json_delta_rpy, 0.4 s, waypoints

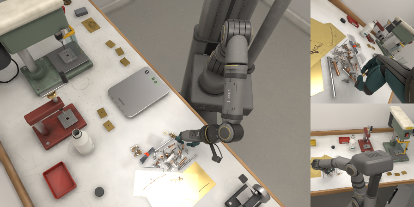R 414 -123 37, -1 -8 -100, -18 -98 8, 3, tips 15 28 90, 15 51 92, 5 36 63. Camera 746 -218 953, -47 -4 -88, -12 99 2

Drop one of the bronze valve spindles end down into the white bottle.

{"arm": {"position": {"x": -0.2, "y": -2.4, "z": -37.8}, "rotation": {"roll": -0.2, "pitch": 0.4, "yaw": 0.5}, "thumb": {"thumb_x": -0.1, "thumb_y": -0.1, "thumb_z": 0.0}, "index": {"index_x": 0.4, "index_y": -0.5, "index_z": -0.2}, "middle": {"middle_x": 0.0, "middle_y": 0.0, "middle_z": 0.1}}}
